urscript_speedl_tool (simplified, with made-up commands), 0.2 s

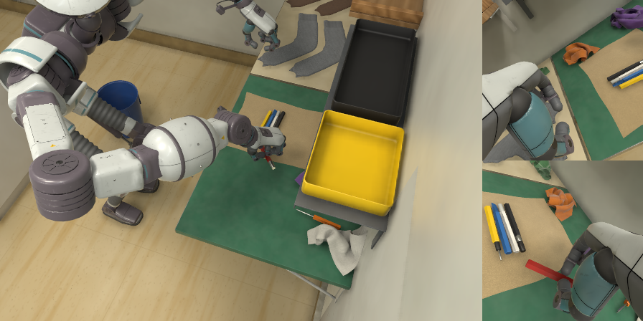R 71 1059 736, 2 100 0, 95 -2 32, 0, tips 24 43 133, 27 71 135, 9 55 81. L 60 961 1137, 0 100 0, -94 1 33, 11, tips 24 -36 133, 26 -80 135, 9 -54 93. Base. Camera 1918, -1 83 56, 100 1 0

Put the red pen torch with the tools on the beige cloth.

right: speedl(in_tool([0.129, 0.060, 0.002, 0.01, 0.03, 0.58]), a=5)
right: rq_move(254)
right: set_thumb([0.000, 0.000, 0.000])
right: set_index([0.000, 0.000, 0.000])
right: set_middle([0.000, 0.000, 0.000])
left: speedl(in_tool([0.000, 0.000, 0.000, 0.00, 0.00, 0.00]), a=5)
left: rq_move(232)
left: set_thumb([0.000, 0.000, 0.000])
left: set_index([0.000, 0.000, 0.000])
left: set_middle([0.000, 0.000, 0.000])
set_base([0.000, 0.000, 0.00])
